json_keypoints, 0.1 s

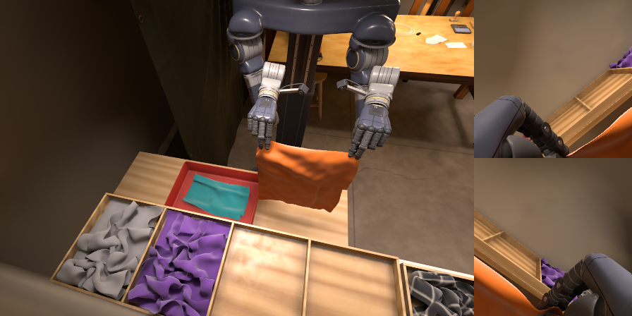R 469 -61 465, 60 0 -80, 80 0 60, 0, tips 15 37 124, 24 47 125, 6 48 126, -10 43 56, -22 42 51. L 467 188 483, 59 -10 -80, -79 13 -59, 0, tips 14 -38 125, 24 -45 124, 6 -47 125, -10 -43 56, -22 -42 51. Base. Camera 925 16 1017, -57 -21 -80, -26 96 -7
{"right": {"points": [396.7, -60.9, 560.7, 461.2, -60.7, 459.0, 477.2, -60.7, 471.0], "thumb": [15.1, 36.8, 124.4], "index": [24.3, 46.9, 124.6], "middle": [6.1, 47.9, 126.0], "ring": [-10.0, 43.3, 55.8], "little": [-21.9, 41.8, 51.2]}, "left": {"points": [396.2, 199.9, 579.6, 458.6, 189.2, 477.2, 474.5, 186.6, 489.1], "thumb": [14.1, -38.0, 124.7], "index": [23.6, -45.5, 124.1], "middle": [6.1, -46.8, 125.2], "ring": [-10.0, -42.8, 56.1], "little": [-21.8, -41.5, 50.9]}, "base": [0.0, 0.0, 0.000]}

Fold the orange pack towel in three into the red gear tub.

{"right": {"points": [395.5, -90.1, 563.0, 462.3, -91.6, 462.8, 477.9, -91.8, 475.2], "thumb": [21.8, 80.7, 98.5], "index": [15.4, 26.8, 112.9], "middle": [3.6, 26.6, 110.8], "ring": [-10.1, 43.5, 55.6], "little": [-21.3, 41.1, 51.4]}, "left": {"points": [395.5, 169.8, 582.1, 460.1, 157.2, 481.2, 475.8, 154.2, 493.7], "thumb": [21.5, -82.4, 98.4], "index": [15.6, -26.7, 113.5], "middle": [3.1, -26.7, 111.2], "ring": [-10.1, -43.0, 55.9], "little": [-21.4, -41.5, 50.9]}}
